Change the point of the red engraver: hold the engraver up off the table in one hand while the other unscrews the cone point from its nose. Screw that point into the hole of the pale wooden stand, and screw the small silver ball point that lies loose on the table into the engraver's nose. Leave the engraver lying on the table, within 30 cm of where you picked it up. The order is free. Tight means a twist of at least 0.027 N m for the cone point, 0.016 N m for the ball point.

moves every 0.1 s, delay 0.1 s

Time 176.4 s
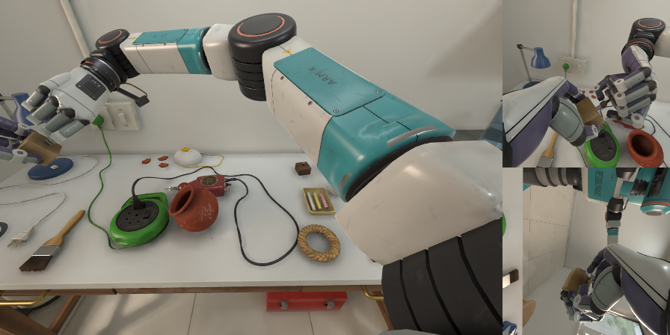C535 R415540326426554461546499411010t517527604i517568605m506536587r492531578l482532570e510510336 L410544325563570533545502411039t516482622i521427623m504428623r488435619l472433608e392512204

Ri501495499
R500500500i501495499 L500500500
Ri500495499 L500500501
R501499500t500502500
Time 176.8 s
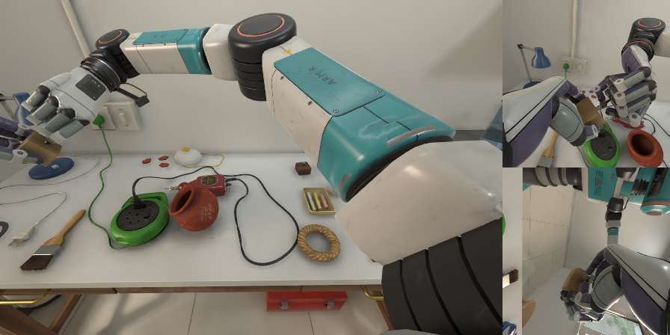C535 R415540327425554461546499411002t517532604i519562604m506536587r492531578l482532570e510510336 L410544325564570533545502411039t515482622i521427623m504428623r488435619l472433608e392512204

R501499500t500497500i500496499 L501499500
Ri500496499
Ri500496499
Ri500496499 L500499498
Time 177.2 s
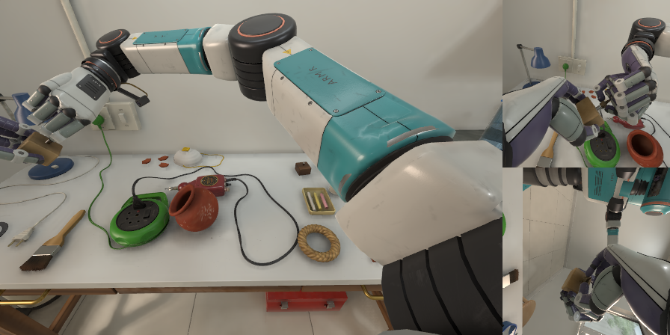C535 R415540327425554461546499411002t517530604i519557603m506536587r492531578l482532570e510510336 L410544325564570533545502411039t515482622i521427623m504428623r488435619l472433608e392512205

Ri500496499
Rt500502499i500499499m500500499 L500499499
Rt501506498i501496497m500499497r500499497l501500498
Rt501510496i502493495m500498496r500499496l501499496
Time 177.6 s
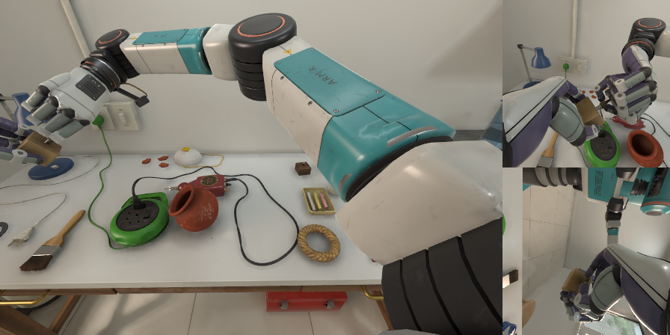C535 R415540326425554461546499411001t517530604i519555603m506536586r492531578l482532570e510510336 L409544325563570534545502411039t515481622i521427623m504428623r488435619l472433608e392512204

Rt501509496i502492495m500498496r500499496l502499496
Rt500505497i501494496m500498496r500499496l502499496
Rt500506497i499491495m501498496r500499496l502500496
Rt501506497i498490494m501499496r500499496l501499496
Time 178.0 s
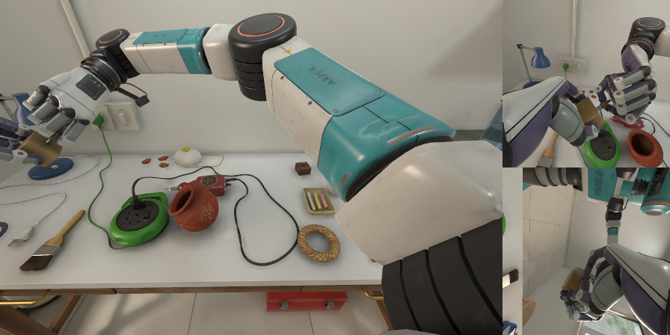C535 R415540327425554461546499411000t518535603i523556603m506534581r492530574l483531565e510510336 L410544324563570533545502411039t515482622i521427623m504428623r488435619l472433608e392512204

Rm501499496r500499496l501499496
Rt501506495i501488492m500499496r500499496l500499496
Rt500507494i502487491m500499496r500499496
R500500499496503498500t500508493i503486490m500499496r500499496
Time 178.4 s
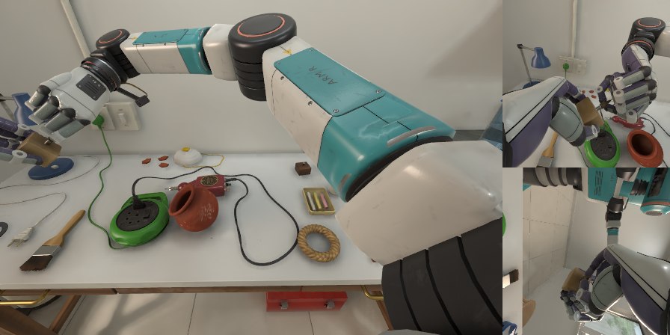C535 R415540327425554461546499411000t519536604i519556604m507532576r492529569l483530560e510510336 L410544324563570533545502411039t514482622i521427623m504428623r488435619l472433608e392512204

R500500499489508494500i503487491m500500496r500499496l501501498e504501502
R500500500480514489500t500508494m500500497r500500496
R500499500472521486500m500500497
R500500501466524483500
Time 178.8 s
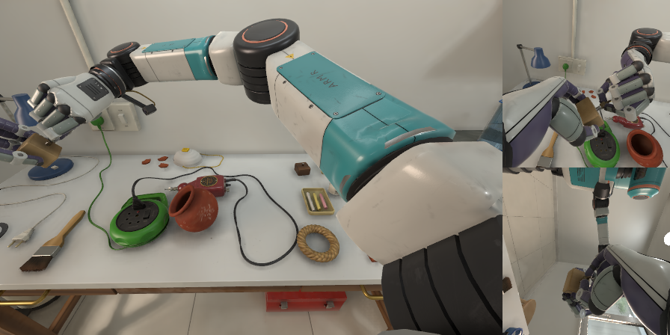C535 R414541327426555461530474408000t519536604i519556604m507532572r493528566l484530557e511512338 L409545325563570534545502411039t514482622i521427623m504428623r488435619l472433608e392513204

R499500501464525482500
R499500500464525482500m500501499r499500498
R501500500465526483500e535508509
R501500501465526483500 Lt507462486m500514495
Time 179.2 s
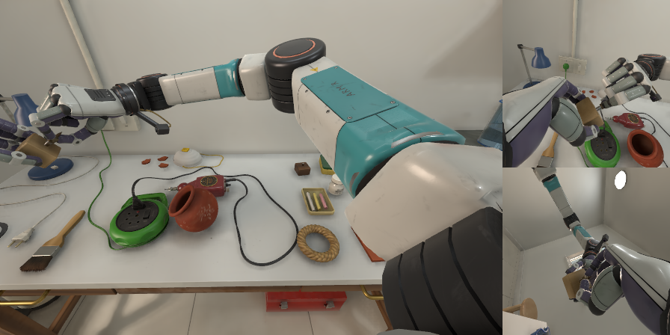C535 R414541327426554460484428432000t519536604i519556604m507532570r492528565l484531557e524517342 L409545324563570534545502411039t514482622i521427623m504428623r488435619l472433608e392513204

R501500500464526482500
R502499500464526482500 L502498500
R502500500465526483500e530512502
R501501500471522485500
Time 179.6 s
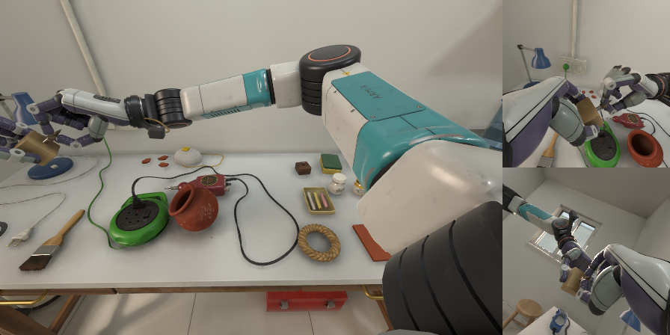C535 R414540328426554460445417490000t519536604i519556604m507533570r492528565l483531557e539520345 L409544324563570534545502411039t515482622i521427623m504428623r488435619l472433608e392512204

R501501499481514490500
R500502499487509494500
R499500499490508495500 L500500501
R500499498490507495500
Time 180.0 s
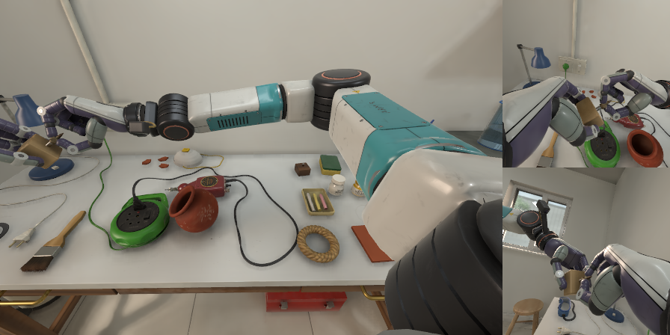C535 R414542328426554460435429525000t518536604i519556604m507533570r492528565l483531557e546528345 L409545325563570533545502411039t514482622i521427623m504428623r488435619l472433608e392513204

R501500498490507495500
R501500500490508495500
R500501500483513491500e495538496
R500500500474520487500
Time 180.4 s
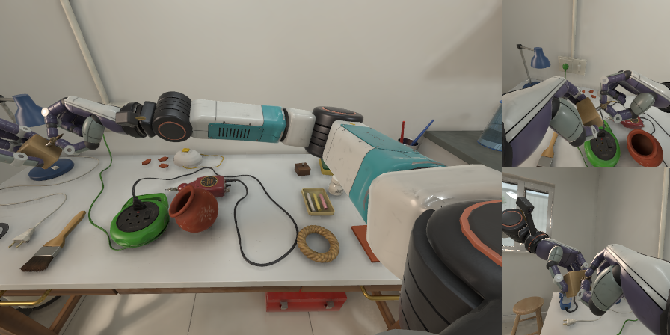C535 R415543328426554460432441544000t517536604i519556604m507533570r492528565l483531557e547545344 L409545325564570533545502411039t513482622i521428623m504428623r488435619l472433608e392513204

R501499500472522486500 Lt509462486
R501498500477518489500
R501499499486511493500
L500500500
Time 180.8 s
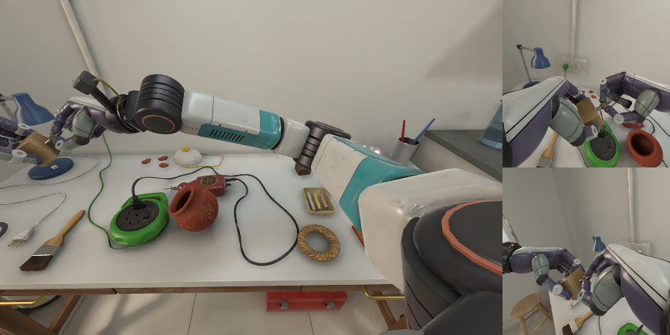C535 R415542328426553460441475577000t516536604i519556604m507533570r492528565l483531557e542553343 L410544324563570533545502411039t514482622i521427623m504428623r488435619l472433608e392512204

hold
hold
R500499500500501500500t503506497i502490494l500501500
Rt501502499i501497498r500500499l500501500
Rt500499500i500501500r500500501l500500501
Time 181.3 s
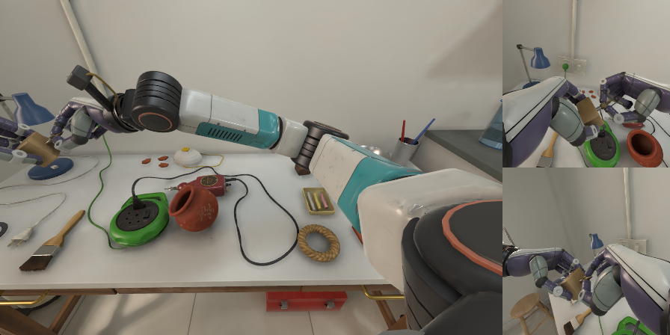C535 R415542328426554460442478579000t515536604i519556604m507533570r492528565l483531557e540553343 L410544324563570533545502411039t515482622i521427623m504428623r488435619l472433608e392512204

R500500499r500500501l500499500
Rt500498500
Rt500498500i499500500r500500499
Rt500496500i499502500
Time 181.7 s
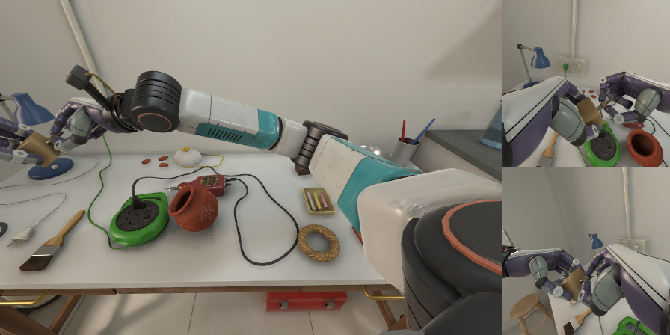C535 R415542328425554461442478579000t515535604i519559605m507533570r492528566l483530557e540553343 L410545324563570533545502411039t516482622i521427623m504429623r488435619l472433608e392512204

Rt501493501i498508501m500501506r500500503l500501504
Rt501492501i498511500m500499507r500500505l500500505
Rt502495500i499510500m499502508r499502509l500501510
Rt502499499i500503500m499500507l500500505
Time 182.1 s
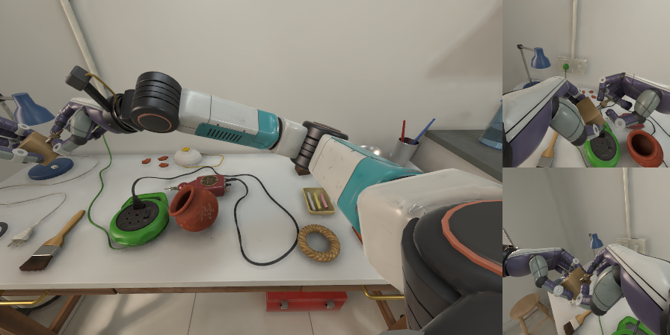C535 R415542327426554461443478579006t516529605i518566605m507533575r492528568l482531559e540553343 L409544325563570534545502411039t518482622i521427623m504429623r488435619l472433608e392512204

Ri500499500m499503509l500501503
R500499500502499501500m500501503r500501503l500501502 Lt502461486m501512496
R500498499509494505500m500501503r500501503l500502506 L501499499
R500499500516488509500i500499500m500501503r500501503l500501506
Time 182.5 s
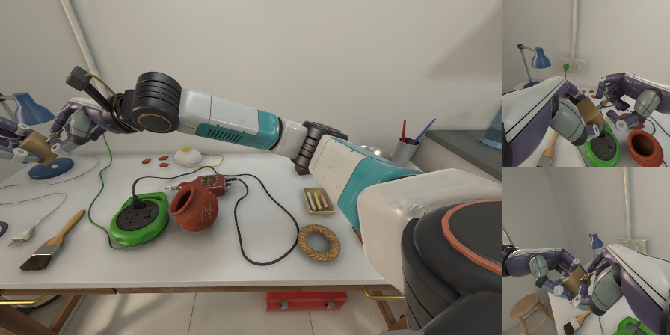C535 R415542328425554461442477578009t518527604i517569605m506534583r491530575l482531565e540553343 L410544325563570534545502411039t518482622i521427623m504429623r488435619l472433608e392512204

R500500502524482512500m500501503l500501502
R500500501529479515500l500500502
R501498500522484512500m500501501
R501498501511492507500m500501501
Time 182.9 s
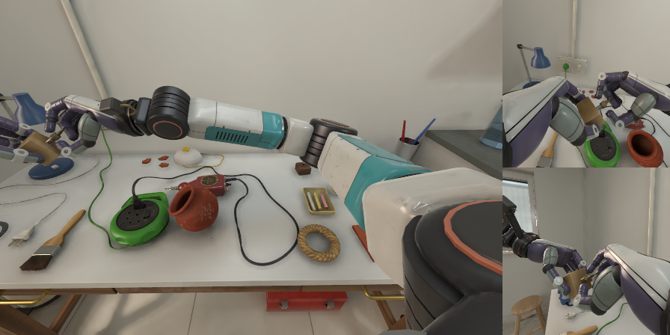C535 R415542327426554460433444549009t518528604i517568605m506535586r491531578l482532569e546550344 L410544325564570533545502411039t517482622i521427623m504429623r488435619l472433608e392512205

R500499500507495504500
R499500498506495503500
R498499497506495503500 L500499499
R500499500506496503500
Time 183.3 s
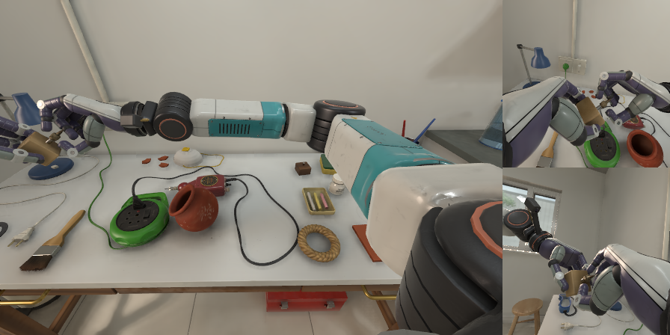C535 R415542327426553460434433533009t518528604i517568605m506536586r491531578l482532570e547540345 L410544325563570533545502411039t517482622i521427623m504429623r488435619l472433608e392512204

R501498502506497503500
R501499501506496503500
R501500499506495503500 Lt502462486
R500500499506495503500
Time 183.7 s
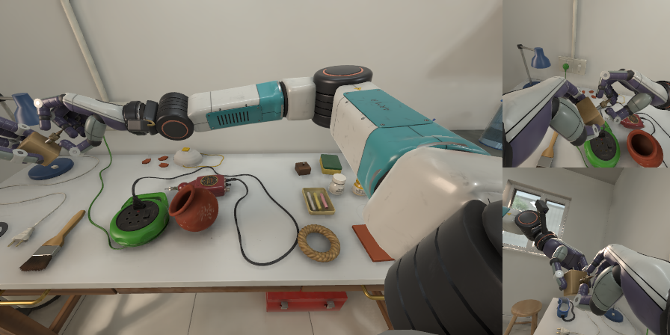C535 R415541328425553460436426521009t518528604i517568605m506536586r491531578l482532570e545524345 L410544324563570533545502411039t517482622i521427623m504429623r488435619l472433608e392512204

R500500500506496503500
R500499500508494504500
R499498500520486510500
R499498499531478516500
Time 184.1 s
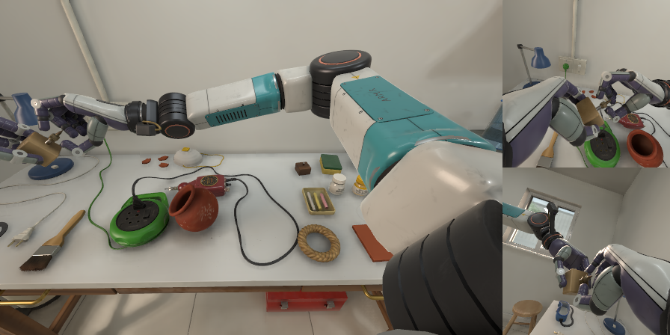C535 R414541328425553460439421510009t518528604i517568605m506536586r491531578l482532570e543520345 L410544324563570533545502411039t515482622i521427623m504428623r488435619l472433608e392512204

R500499498535474518500
R500500498534475517500
R500499498527480514500
R500499499519486510500
